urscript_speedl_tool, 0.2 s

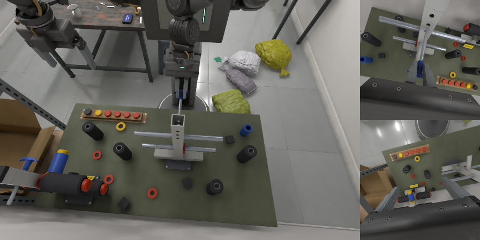R -316 367 373, 0 100 0, 100 0 -7, 110. L 4 515 368, -4 87 -50, -100 0 7, 15. Base. Camera 884, 0 89 45, 100 0 0

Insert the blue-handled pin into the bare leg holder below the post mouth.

speedl(in_tool([0.000, 0.000, 0.000, 0.00, 0.00, 0.00]), a=5) # right
rq_move(0) # right
speedl(in_tool([0.007, -0.004, 0.010, 0.00, 0.00, 0.00]), a=5) # left
rq_move(255) # left
set_base([0.000, 0.000, 0.00])
